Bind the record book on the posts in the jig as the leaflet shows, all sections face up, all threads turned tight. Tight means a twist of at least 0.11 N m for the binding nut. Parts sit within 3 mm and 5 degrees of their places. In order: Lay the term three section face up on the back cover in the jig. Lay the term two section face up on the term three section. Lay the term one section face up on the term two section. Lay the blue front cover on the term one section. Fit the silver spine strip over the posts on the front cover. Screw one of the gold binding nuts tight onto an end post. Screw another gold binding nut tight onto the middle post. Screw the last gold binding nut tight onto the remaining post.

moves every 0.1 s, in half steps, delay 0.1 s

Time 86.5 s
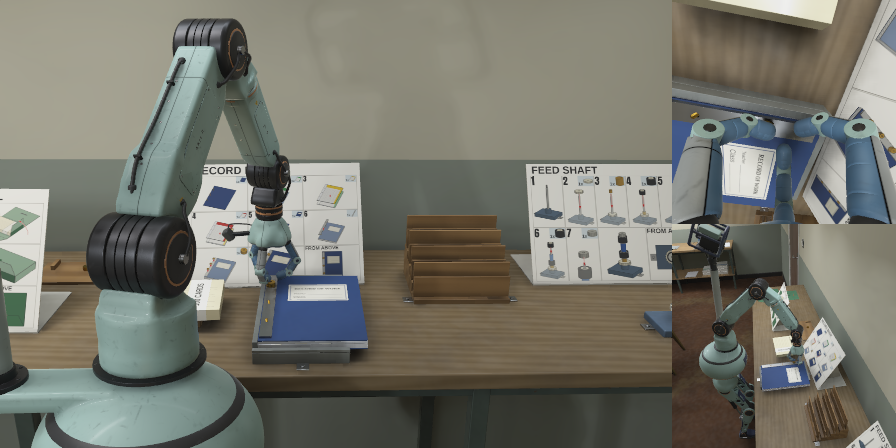C520 R465658589500600499526501596024t500481630i518510633m482510632e449528537

R521510509500482500500t500496505
R520510496500482500500t500496505
R515510487502482499500t500495506
R505510478502484499500
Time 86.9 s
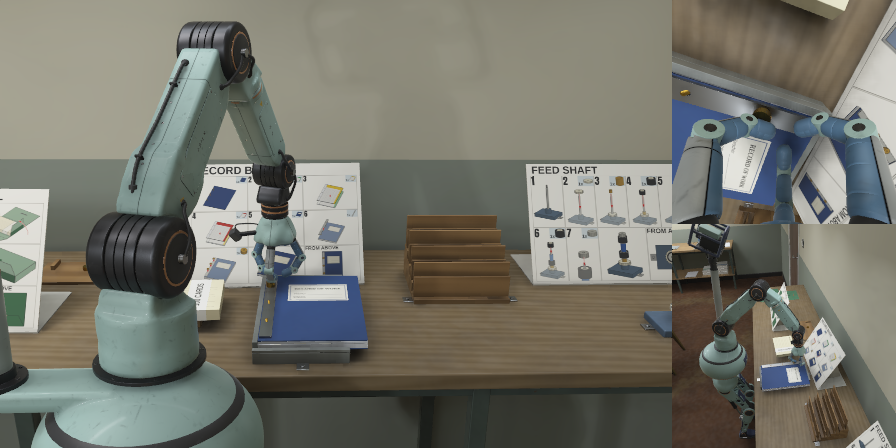C520 R468658590500600499514501599024t500482630i518510633m482511632e451529538

R493510477502484499500t500493507
R482510479500482500500
R473510489500482500500t500490508
R471510503500484500500t500489508
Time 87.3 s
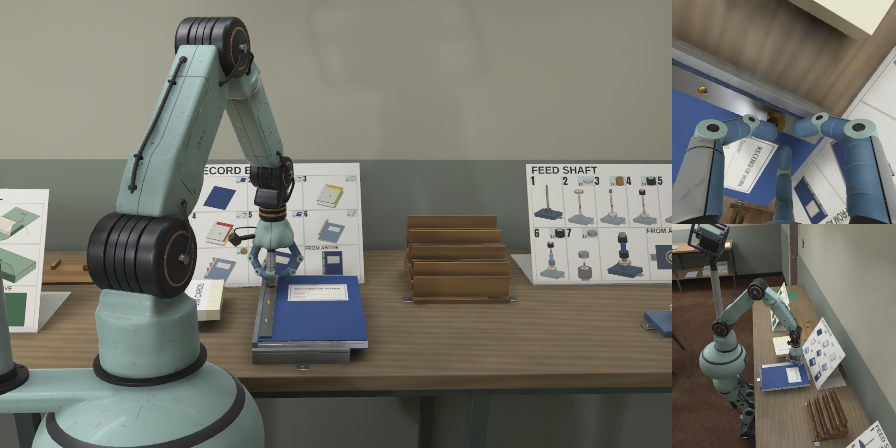C520 R467658587500600500501500600023t500483630i518510633m482511632e450527536

R478510514501484502500t500489508
R488512520501484502500
R500514521500484500500t500492507
R510514518502482499500
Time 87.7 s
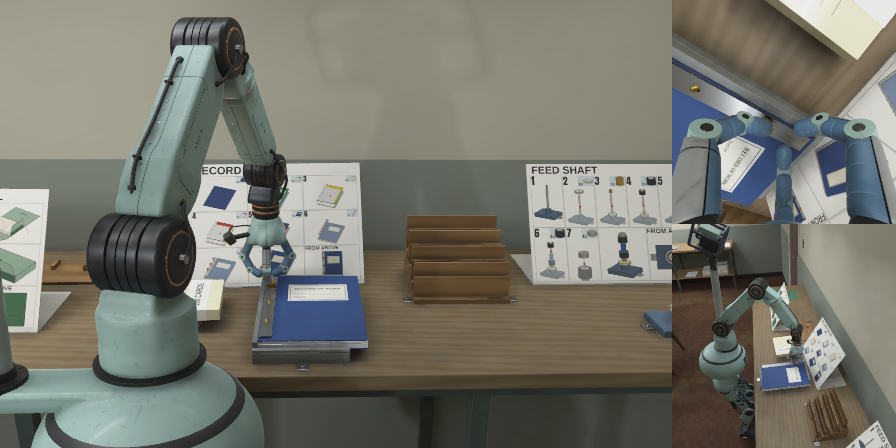C520 R463657589500600499489501599028t500476633i518510633m482511632e448527536

R519516513503482500500t500496506
R520516499503484500500t500497505
R517516486501484502500t500497505
R506514479501482502500
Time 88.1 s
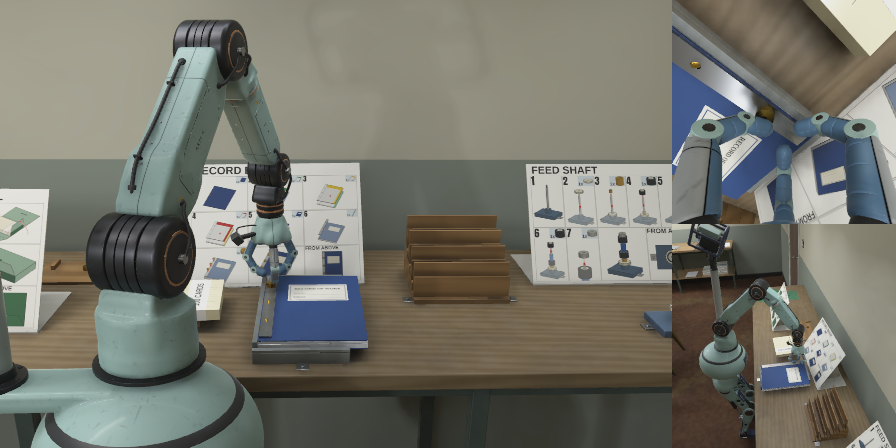C520 R466657590501600499477501597026t500479633i518510633m482511632e449528537

R495514475503482500500t500494506
R483514480503484500500
R474512488501484502500t500491507
R473514502500484500500
